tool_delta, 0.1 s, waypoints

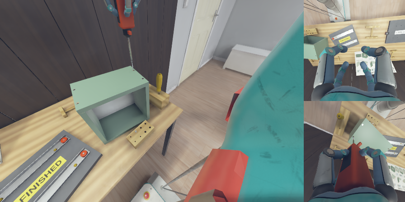R -81 32 394, -4 100 -1, -88 -4 -47, 34, tips 0 -25 120, 24 0 121, 0 23 122, -24 0 122. L -394 -61 -105, 1 100 -1, -5 -1 -100, 48, tips 0 31 123, 31 0 123, 0 -30 123, -30 0 123. Base. Head -46 46. Camera 461, 0 72 70, 100 0 0

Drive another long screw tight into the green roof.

R500499516500500500485t500541469i452500451m500451447r550500446 L500500500500500500501t500501500i500500500m500499500r499500500 B500500500 E500500
